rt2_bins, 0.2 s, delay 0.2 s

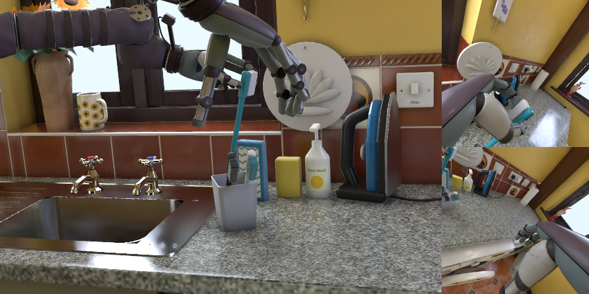R 543 -166 330, 0 0 -100, 100 0 0, 114, tips 15 -24 137, 21 109 141, 4 109 141, -13 110 136, -28 111 118. L 777 242 313, 31 -84 -45, -94 -33 -2, 32, tips 15 -22 139, 23 -68 140, 6 -68 139, -9 -37 58, -23 -35 52. Camera 143 -877 470, 44 87 -22, 88 -47 -7

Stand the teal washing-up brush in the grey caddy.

0 128 128 128 128 128 128 0 128 128 128 128 128 128 128 128 128 128 128 128 128 128 128 128 128 103 128 128 128 218 128 128 128 128 128 128 128 128 128 128 128 128 128 128 128
